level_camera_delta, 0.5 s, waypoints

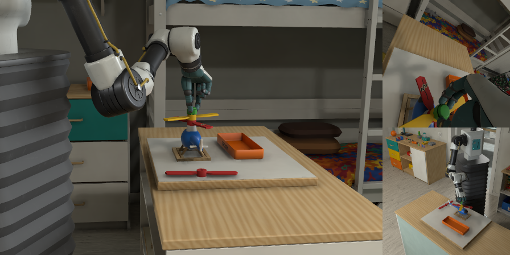R 5 248 1514, 1 100 0, 31 0 95, 20, tips 13 29 124, 25 64 125, 5 65 125, -10 43 56, -22 42 51. Base. Camera 419, 0 20 98, 100 -2 0

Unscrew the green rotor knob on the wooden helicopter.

R500503499500381501485t505530488i497484494m500484493r500500501l500500500 B500500500
